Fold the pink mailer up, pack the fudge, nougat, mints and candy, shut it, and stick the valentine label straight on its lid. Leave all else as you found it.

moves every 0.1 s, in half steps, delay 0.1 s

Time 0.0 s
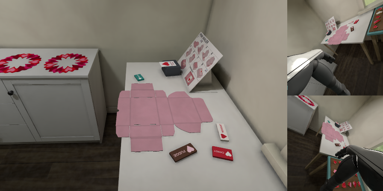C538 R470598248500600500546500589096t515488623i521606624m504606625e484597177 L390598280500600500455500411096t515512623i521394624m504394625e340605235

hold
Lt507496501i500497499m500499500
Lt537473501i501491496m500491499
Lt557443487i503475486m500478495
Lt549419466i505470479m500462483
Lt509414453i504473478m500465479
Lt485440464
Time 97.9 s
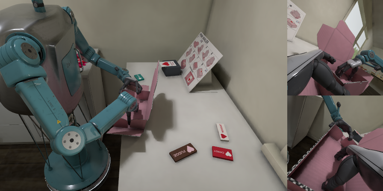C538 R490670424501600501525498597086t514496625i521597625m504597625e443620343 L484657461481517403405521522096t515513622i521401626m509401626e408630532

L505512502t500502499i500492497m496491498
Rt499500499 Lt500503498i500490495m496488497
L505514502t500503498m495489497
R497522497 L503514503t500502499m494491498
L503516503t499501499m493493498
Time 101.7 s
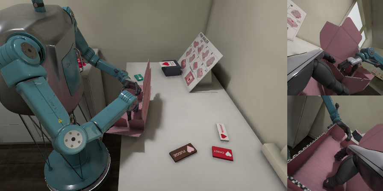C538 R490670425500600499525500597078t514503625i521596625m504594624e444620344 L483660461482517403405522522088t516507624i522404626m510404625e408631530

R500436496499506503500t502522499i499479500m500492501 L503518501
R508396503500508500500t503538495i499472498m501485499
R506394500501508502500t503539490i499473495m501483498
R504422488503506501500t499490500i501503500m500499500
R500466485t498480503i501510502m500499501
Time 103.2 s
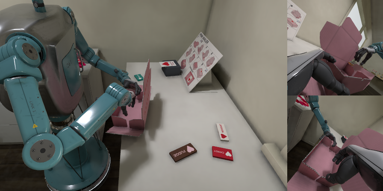C538 R486641405504599512530487594044t515518624i521576625m504576625e435605321 L483660461482517403405523522089t516507624i522404626m511404625e408631530

R478494390524500494500
R482504395526498494500
R490514402526498494500
R493522405529498492500e452478488
R492524399533496491500e438538507 L503518501
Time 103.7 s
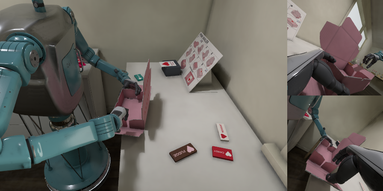C538 R481641377510593535528464589044t515518624i521576625m504576625e413581304 L483660461482517403405523522089t516507624i522404626m511404625e408631530

R490522404532496489500e439568519
R492516440519498494500
L501518502
R502504499
hold
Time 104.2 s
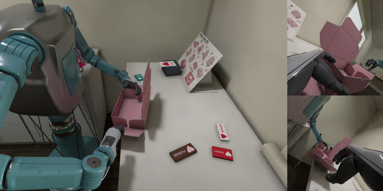C538 R479644362515585551523447582044t515518624i521576625m504576625e405590307 L483660461482517403405523522089t516507624i522404626m511404625e408631529

hold
R502522499514500496500
R503548497531498491500
R503564501539496490500
R505564511539494490500e523606571
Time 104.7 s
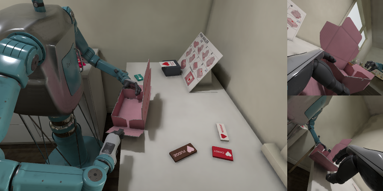C538 R479649362517576562520435574044t515518624i521576625m504576625e405598310 L483660461482517403405523522089t516507624i522404626m511404625e408631529

R507554527530496494500e525586565
R509544546518498497500e519558551
R509520553498498501500
R511492552480500504500
R510468550466498508500
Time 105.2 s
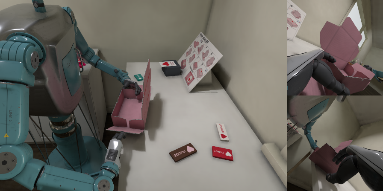C538 R481658373518567572516426565044t515518624i521576625m504576625e409615323 L483660461482517403405523522089t516507624i522404626m511404625e408631530

R508456551459498511500
R509454553455498512500
R510456554454498510500
R511462558454496510500m499500500
R511468563456496510500
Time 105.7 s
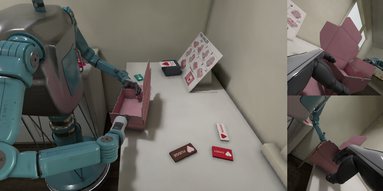C538 R482649384510589544519455587043t515518624i521576625m504576625e412603313 L483660461482517403405523522089t516507624i522404626m511404625e408631529

R512472564458496509500
R514474566462496507500m500501501
R518486564469496504500
R519500561480496504500
R519518555493494503500
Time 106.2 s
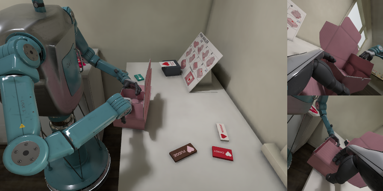C538 R485644399503599513517487598042t515518624i521576625m504573625e432601317 L483660461482517403405523522089t516507624i522403626m511404625e408631530

R520536548504494500500m500505501
R519548535510496498500m500504500
R515556526513500499500i500504500m500504500
R512560519502500499500
R507564517486500502500m500503501
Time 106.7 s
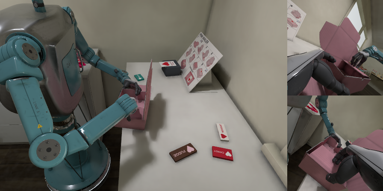C538 R489654410502599517514483598044t515517625i521576625m504577625e438611328 L483660461482517403405523522089t516507624i522403626m511404625e408631529

R505550511482500503500
Ri500499501
hold
Rt501505499m500499500
Rm500498500
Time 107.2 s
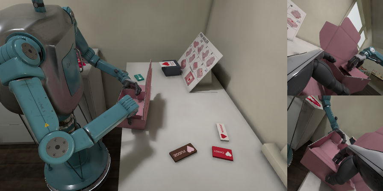C538 R490660411501600509514491599049t515514624i521577626m504579626e440613331 L483660461482517403405523522089t516507624i522403626m511404625e408631529

R502510499498500501500t501506499i500499499m500497499
R504514500498498501500t501506500
R506518500496498502500t501507500
R506522498496498502500i499499500m500498500
R503522497494500502500t500508500
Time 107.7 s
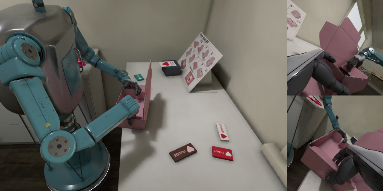C538 R491662411501600506512494599046t516515624i521576625m504577625e441613333 L483660461482517403405523522089t516507624i522403626m511404625e408631529

R500522496
R500520494496500502500
R499518492
R500514494
R499514492t499504499
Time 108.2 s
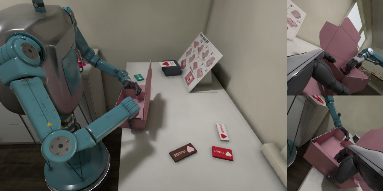C538 R490665410501600503512496599041t516520625i521576625m504576625e441614333 L483660461482517403405523522089t516507624i522403626m511404625e408631529

R501512491i501500500
R501510491t499502500
R501510491t499500500
Rt500499500
R499508492t500497500 Li499501500
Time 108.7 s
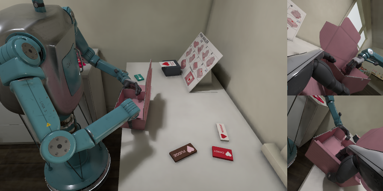C538 R490666408501600504512496599040t515521624i521576625m504576625e440614332 L483660461482517403405523522089t516507624i522403626m511404625e408631529

R499506492t500496501i500500501m500500501
R500504494
Rt500498500
R502504495
hold
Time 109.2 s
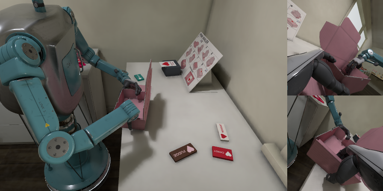C538 R490666407501600504512496599045t515517625i521577626m504577626e439613332 L483660461482517403405523522089t516507624i522404626m511404625e408631529

R502502495m500499499
R500502496i499498499
hold
hold
Rm500498499
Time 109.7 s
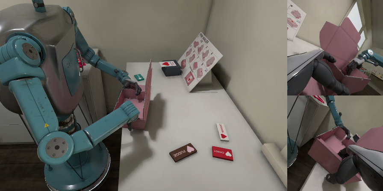C538 R490667406500600504512496599045t514517624i521577625m504577625e439613331 L483660461482517403405523522089t516507624i522404626m511404625e408631529

Ri500497499
Ri500497500
R505500513m501497500
R507498527i501497500
R506500524
hold
R500502500
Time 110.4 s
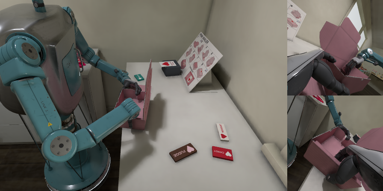C538 R491666410500600503513497599043t514517624i521575625m505575625e441614334 L483660461482517403405523522089t516507624i522404626m511404625e408631529

R501502497m499501500
R501502497t501500500
hold
Ri499500500m500501500
hold
Ri500501500
hold
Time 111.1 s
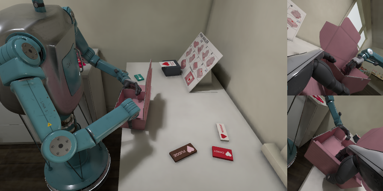C538 R490666410500600504512496599044t515517624i521576625m504576625e440614333 L483660461482517403405523522089t516507624i522404626m511404625e408631529

hold
R503502501
R502502504
hold
hold
R501500497
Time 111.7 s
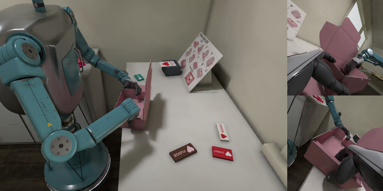C538 R490666410500600504513496599045t515517624i521576625m504576625e441614334 L483660461482517403405523522089t516507624i522404626m511404625e408631529

hold
R503502497
hold
hold
hold
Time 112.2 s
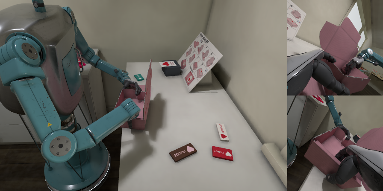C538 R490666410500600504512496599045t515517624i521577625m504577625e440614333 L483660461482517403405523522089t516507624i522404626m511404625e408631529

hold
Ri500498500
Rm500499500
hold
R501502497
hold
R502500499
Ri499498500
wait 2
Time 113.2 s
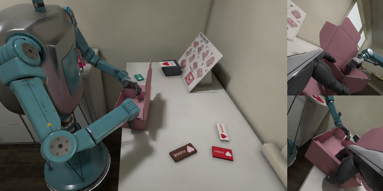C538 R490666409500600504512496599044t515517624i521576626m504576625e440614333 L483660461482517403405523522089t516507624i522404626m511404625e408631529

hold
hold
hold
hold
Ri500499500
hold
Ri501499500
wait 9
Ri499499500
hold
hold
hold
hold
hold
hold
Ri501499499
hold
hold
hold
R501502497t500497500i500503500m500504500
R500504496i500504500m500505500
Ri499504500
Ri499502501m500501500
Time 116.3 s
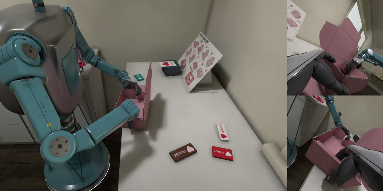C538 R490666409500600504512496599051t515514624i521580625m504581625e440614333 L483660461482517403405523522089t516507624i522404626m511404625e408631529

Rm500499500
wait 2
Rt500505500i501500500m500501500
hold
Rt500505500
Rt500504500
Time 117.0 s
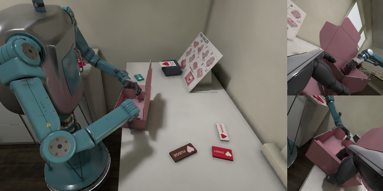C538 R490666409500600504512496599049t515518624i521582626m504582625e440614333 L483660461482517403405523522089t516507624i522404626m511404625e408631529

Rt500504500
hold
Rt500503500
Rt500503500
Rt500499500
Rt501512497i499490499m500495499
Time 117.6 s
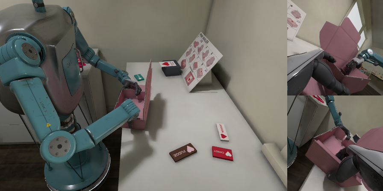C538 R490666409500600504512496599044t515522625i521582626m504582625e440614333 L483660461482517403405523522089t516507624i522404626m511404625e408631529

Rt502528491i499480496m500490498
Rt504538485i499473494m500486497
Rt504535485i500481495
Rt502524489i500481494m500489498 L500512500t500502500i499495500m496493501
Rt502520491i499480493m500492498 L500514500t500508498i500488497m495485499
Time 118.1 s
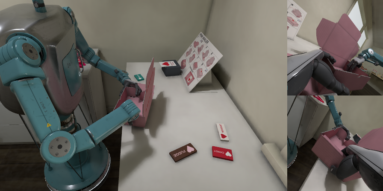C538 R490667408500600503513497599007t517544619i521566623m504566622e440614333 L483661461482517403405521522090t515507624i521402626m509402625e408631529

Rt502521491i499479493m500493499 L500516500t500510496i500487495m493481496
R502500499t502523489i499478492m501492498 L502516504i499490495m492483495
Rt503523489i500478492m501492498 L502516504i499493497m491488496
R500500496t502523488i499476491m501491497 L502516504i499496498m490492497
R500502496t502523488m500491497 L501516502m489496498
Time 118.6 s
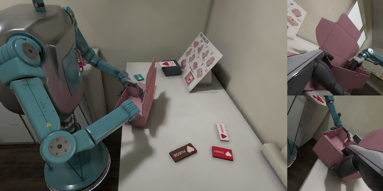C538 R490666409500600504513496599003t517546620i521564624m505563623e440614333 L483662461481517403405522522096t515517620i522386620m510384622e408631529

R500502494i499476490m500490497 Li498501500m488498498
R501502491i501475490m500490496 L502518504i498502501m487500499
Lm488500499
R501502491 Li498503502m488501500
R502502488 L501518502i498504502m488502500
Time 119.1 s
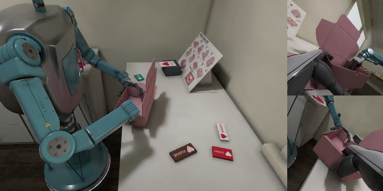C538 R490667408500600504512496599003t515546620i518564625m504563624e440614332 L483662461481517403405523522096t516518620i521386620m508384621e408631529

Li499505502m487503501
R502500490 Li499505502m487503500
R501500491t502522488i502475489m501489495 Lm486502500
Li499503501m486503500
R501502491
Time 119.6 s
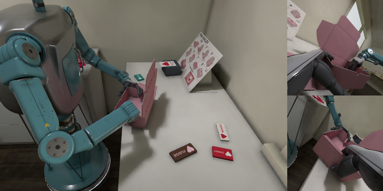C538 R490666407501600504513496599003t519545621i526563625m505562623e439613331 L484662461482517403406524522096t515517620i521389621m505387622e409631528

Ri494478490 L499520503m487503501
Lm487503501
L499518503i500501501
hold
Li500500501
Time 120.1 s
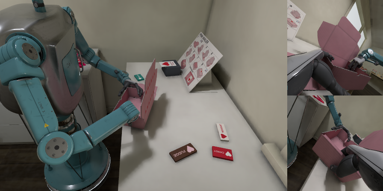C538 R490667406500600504513496599003t518545621i523563625m504562623e439613331 L484661461482517403406524522096t515517620i521391622m504388623e409631528

Rt498520490i497480492 Lm488504500
R503504497t496513494i497485494m500493496 Li500501500
R503506497t495507497i498489496m500495497 L496520502i500502500
R503508497t496504499i500491497m500496498 Li500500499
R503508497t497503499i500492498m501497498 L496520502i500497498
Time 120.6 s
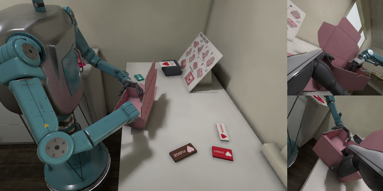C538 R490667406500600504512496599004t516544622i521564625m504562623e439614331 L484661461482517403405524522096t515517620i522391623m503390623e409631529

Rt498502499i500493498m500498499 Li499496497m490501500
Rt498502499m500499500 L496520502i499497496
Rt498501499i500494498m500499500 Li499496496
Rt498501500 Li499498496m491501500
Rt499502500 Li500499500
